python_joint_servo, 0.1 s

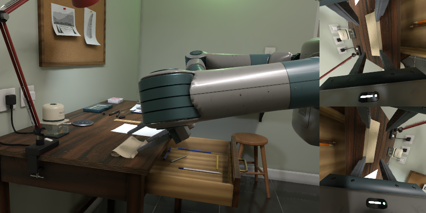R joints 92 21 -111 129 24 -94 25, 619 -36 803, 84 5 -55, 55 1 84, 53. L joints 83 30 -102 133 19 -95 14, 620 83 803, 83 -5 -55, -55 1 -84, 52. Torso joints 536. Base. Camera 363 920 1072, 21 -96 -18, -97 -22 5
right.servo_j([1.599, 0.359, -1.945, 2.258, 0.416, -1.643, 0.436])
right.gripper.move(0.053)
left.servo_j([1.451, 0.521, -1.786, 2.316, 0.335, -1.662, 0.237])
left.gripper.move(0.052)
torso.move(0.536)
base.move(0.000, 0.000, 0.000)

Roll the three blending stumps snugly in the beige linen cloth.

right.servo_j([1.571, 0.367, -2.024, 2.194, 0.125, -1.575, 0.443])
right.gripper.move(0.070)
left.servo_j([1.422, 0.550, -1.856, 2.252, 0.044, -1.527, 0.238])
left.gripper.move(0.070)
torso.move(0.540)
